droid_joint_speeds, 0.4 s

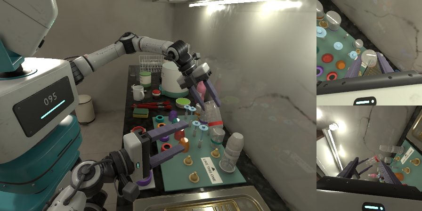R joints 56 45 -70 129 -8 -39 -16, 529 0 274, 77 63 0, 0 0 -100, 80. L joints 117 45 -108 89 -92 59 110, 654 231 260, 61 -14 -78, 69 -40 60, 55. Torso joints 386. Base. Camera 498 -359 589, -9 86 -51, 99 12 3

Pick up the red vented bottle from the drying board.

[0.01, 0.00, 0.00, 0.00, 0.01, 0.00, 0.00, 0.37, -0.10, 0.31, 0.07, 0.61, -0.30, -0.59, 0.69, 0.59, -0.003, 0.000, 0.000, 0.000]
